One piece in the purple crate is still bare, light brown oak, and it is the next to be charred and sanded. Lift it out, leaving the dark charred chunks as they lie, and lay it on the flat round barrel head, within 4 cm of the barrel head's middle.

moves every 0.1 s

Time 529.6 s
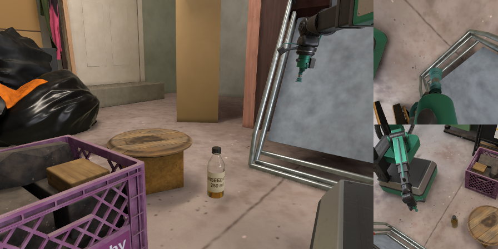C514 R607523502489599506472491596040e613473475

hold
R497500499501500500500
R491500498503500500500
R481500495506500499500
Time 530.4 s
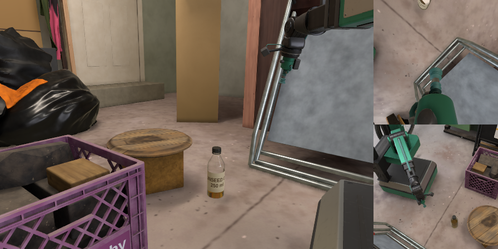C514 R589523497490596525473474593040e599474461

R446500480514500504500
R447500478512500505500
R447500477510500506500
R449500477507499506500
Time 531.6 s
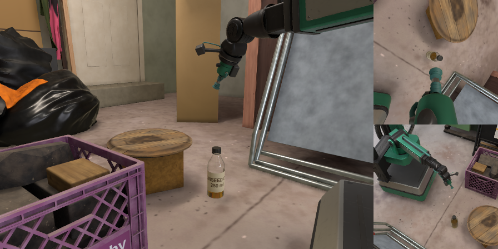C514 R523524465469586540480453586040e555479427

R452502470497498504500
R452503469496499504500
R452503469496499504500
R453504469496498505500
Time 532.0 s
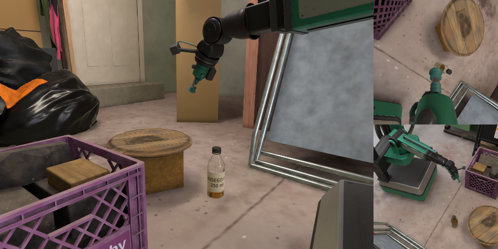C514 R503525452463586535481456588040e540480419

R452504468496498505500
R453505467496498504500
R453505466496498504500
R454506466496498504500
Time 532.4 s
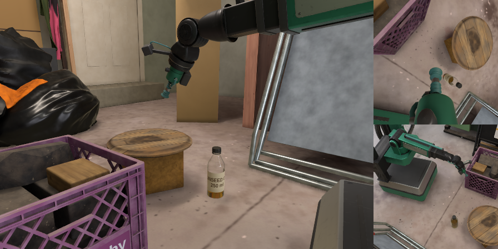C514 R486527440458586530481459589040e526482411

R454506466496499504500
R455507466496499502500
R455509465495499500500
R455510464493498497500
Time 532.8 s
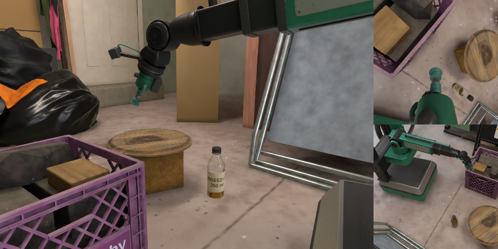C514 R464531424456587523481465592040e510485402

R457511465492499494500
R459513465492499490500
R460515463491499487500
R463516465491499484500
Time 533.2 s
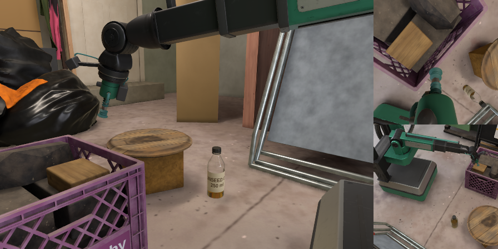C514 R449535411467593513476478594040e488486395

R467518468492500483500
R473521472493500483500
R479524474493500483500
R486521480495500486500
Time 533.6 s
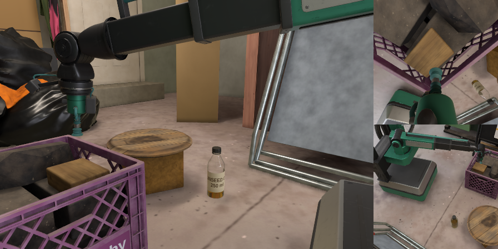C514 R437545397493600502472496596040e466492390

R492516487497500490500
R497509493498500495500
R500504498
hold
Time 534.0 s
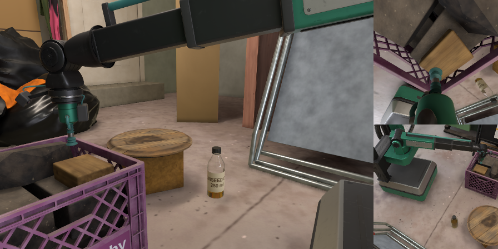C514 R436548395500600500472500596040e459496388

hold
R500501501500500500460
R501503503
R502506506
R503513511
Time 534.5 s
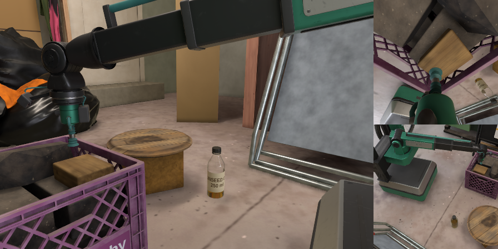C514 R436549396500600500472500596040e460497389

R504520515
R504525514
R503525510
R502522505
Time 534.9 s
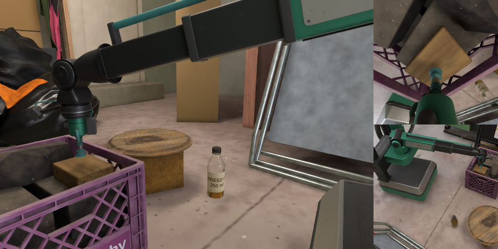C514 R437558401500600500472500596000e461505394

R500515502
R500512500
R500509500
hold
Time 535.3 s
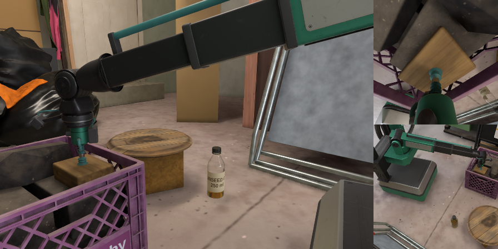C514 R438563402499600500472500596000e461509394

hold
R500502499
R500496499
R500485500
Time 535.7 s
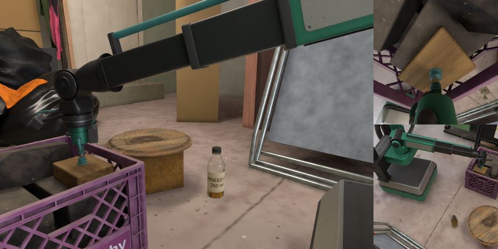C514 R438563402500600500472500596000e461509394

R500471500
R501461500
R500457500
R500458500
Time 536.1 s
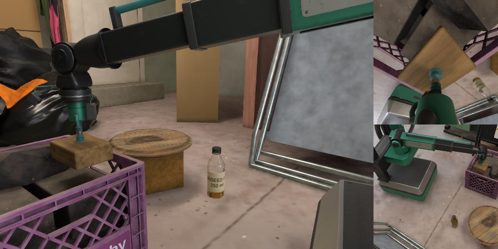C514 R438547402500600500472500596000e461496394

R500466500
R500476500
R500485500
R500492500
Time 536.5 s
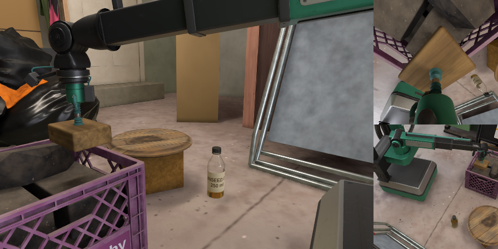C514 R438539402500600500472500596000e461487394

hold
hold
R501497505501500503500
R502494511503500508500
R504491521504500513500
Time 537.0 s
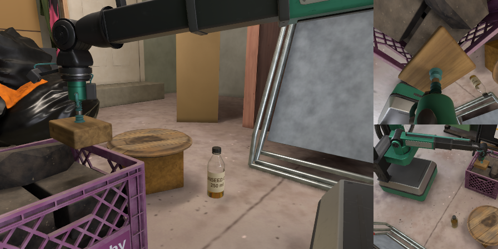C514 R438537404495600502472497596000e464486395

R505490530506500515500
R507490543507500516500
R509491550509500516500
R510492554510500515500
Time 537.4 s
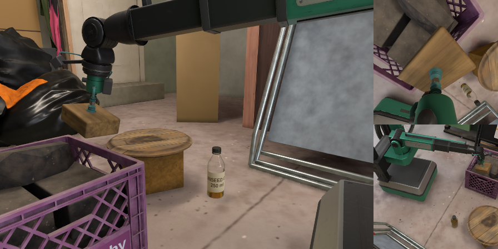C514 R441533420473596511474482595000e477484405

R510492556510500515500
R510494556510501513500
R510495555509501510500
R510497557509501507500
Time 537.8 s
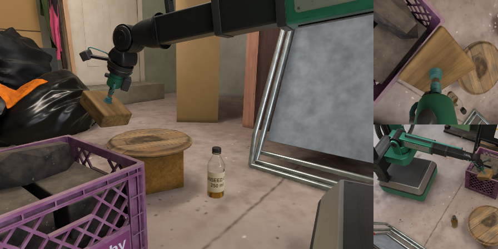C514 R444531440458588523480466592000e488486419

R509498555507501504500
R509499556506502501500
R509499556505502500500
R509500555505501499500
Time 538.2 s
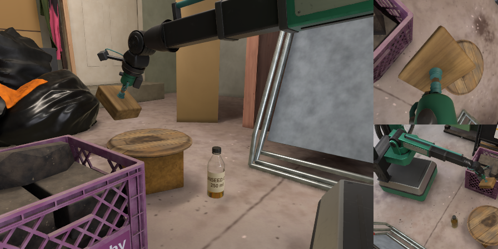C514 R449531466454583532483456588000e491487436

R510500556504501499500
R510500556503501498500
R510501556502501497500
R510502555501501495500
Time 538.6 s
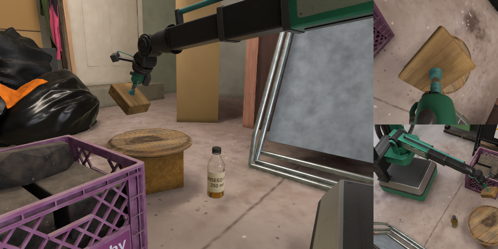C514 R453531489457583537483453586000e492488455

R510505555499502494500
R509511555496501492500
R509518553493501489500
R508526549491501487500
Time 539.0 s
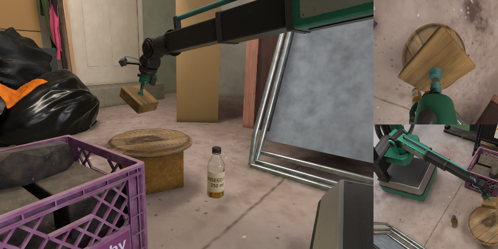C514 R457536512468589533479460589000e490490478

R508532544490500487500
R507539539488500488500
R506544534487500488500
R504549526487500488500
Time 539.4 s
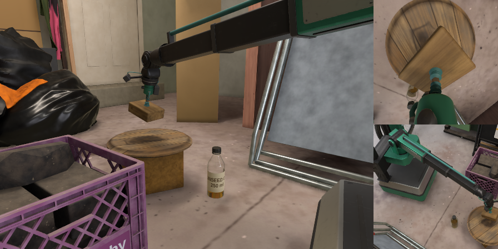C514 R460552529484597517473479594000e483501502

R503550520487500488500
R503547513489500490500
R501540507492500492500
R501529502496500496500
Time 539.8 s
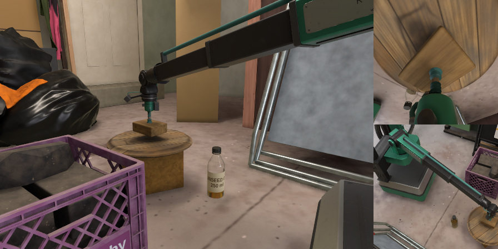C514 R461571535499600502472498596000e477517515

R500520501
R500511500
R499508500
hold
